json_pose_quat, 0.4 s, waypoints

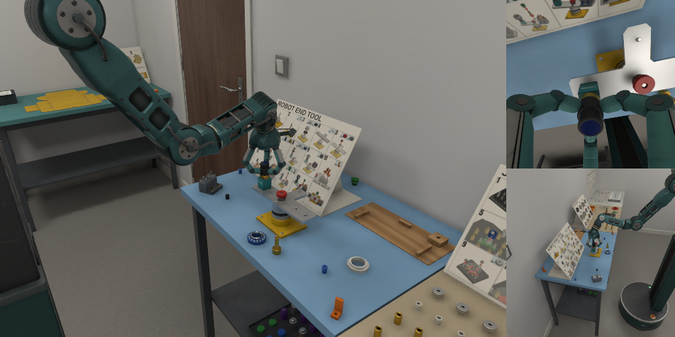R 573 109 990, -1 0 -100, -68 -73 1, 28, tips 0 -23 136, 19 11 136, -19 11 136. Base. Camera -56 -765 1529, 50 75 -44, 83 -56 -2
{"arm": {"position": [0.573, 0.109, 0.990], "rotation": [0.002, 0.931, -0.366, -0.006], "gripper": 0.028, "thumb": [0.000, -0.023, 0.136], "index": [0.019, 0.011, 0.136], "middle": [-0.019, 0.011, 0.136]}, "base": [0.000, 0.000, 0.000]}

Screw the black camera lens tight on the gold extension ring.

{"arm": {"position": [0.574, 0.109, 0.990], "rotation": [-0.001, 0.826, -0.563, 0.001], "gripper": 0.013, "thumb": [0.000, -0.020, 0.134], "index": [0.015, 0.008, 0.134], "middle": [-0.015, 0.008, 0.134]}, "base": [0.000, 0.000, -0.001]}
